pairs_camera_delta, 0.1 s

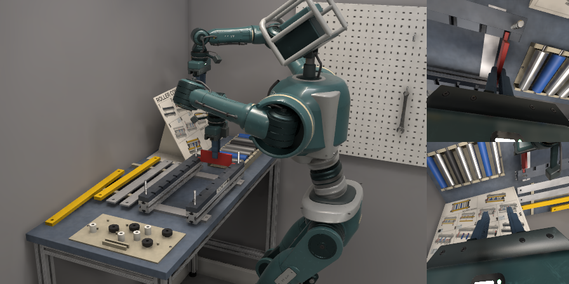R -54 -202 2000, -1 94 34, -40 31 -86, 38. L 10 47 1913, -2 94 34, 41 -30 86, 6. Base. Camera 1586, 1 -94 -34

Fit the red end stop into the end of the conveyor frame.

R: position x=+0 y=+0 z=+0 rotation rx=+0.0 ry=+0.0 rz=+0.1 | L: position x=+0 y=+0 z=+0 grip=+20 | base forward=+0 left=+0 turn_left=+0.0
